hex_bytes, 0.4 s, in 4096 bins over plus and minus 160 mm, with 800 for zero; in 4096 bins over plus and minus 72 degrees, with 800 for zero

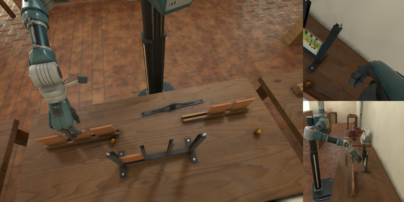R -308 559 209, -1 100 0, 18 0 -98, 32, tips 15 23 124, 23 70 125, 6 70 125, -10 40 66, -22 39 59. Base. Camera 775, -3 87 50, 100 3 0

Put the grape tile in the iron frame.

63F6DDBB9808807805AA9800800800800800800800800800800800800800800800800800800
